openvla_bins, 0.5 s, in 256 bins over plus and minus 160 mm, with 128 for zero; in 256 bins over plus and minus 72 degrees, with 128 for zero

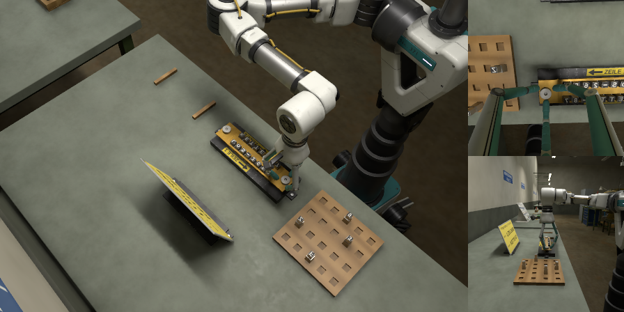R 138 63 1173, 0 51 86, -21 -84 50, 33, tips 0 -23 199, 20 12 199, -19 12 199. Base. Camera 1090, 0 -52 -85

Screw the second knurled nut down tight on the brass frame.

128 128 128 128 128 128 28 128 134 128 122 124 128 132 125 128 128 128 128
